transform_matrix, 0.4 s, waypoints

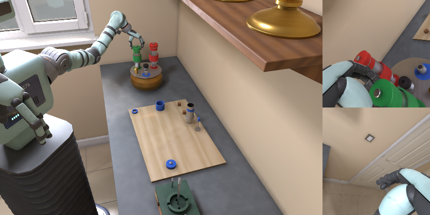R 496 -260 632, 0 0 -100, 100 0 0, 81, tips 13 -10 103, 18 89 104, 3 90 105. L 97 808 258, 0 -1 -100, -89 -46 0, 43, tips 11 -11 104, 21 -67 106, 5 -66 105. Base. Camera 841 -446 920, -33 71 -62, 91 42 0
right matrix: 0.001 1.000 0.002 0.496 1.000 -0.001 -0.002 -0.260 -0.002 0.002 -1.000 0.632; gripper: 0.081; thumb: 0.013 -0.010 0.103; index: 0.018 0.089 0.104; middle: 0.003 0.090 0.105
left matrix: 0.464 -0.886 0.001 0.097 -0.886 -0.464 -0.010 0.808 0.009 0.004 -1.000 0.258; gripper: 0.043; thumb: 0.011 -0.011 0.104; index: 0.021 -0.067 0.106; middle: 0.005 -0.066 0.105
base: 0.000 0.000 0.000

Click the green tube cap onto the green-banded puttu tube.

right matrix: 0.001 1.000 0.002 0.496 1.000 -0.001 0.000 -0.261 0.000 0.002 -1.000 0.632
left matrix: 0.464 -0.886 0.000 0.097 -0.886 -0.464 -0.010 0.808 0.009 0.005 -1.000 0.259; gripper: 0.051; thumb: 0.012 -0.006 0.104; index: 0.021 -0.072 0.106; middle: 0.006 -0.071 0.105
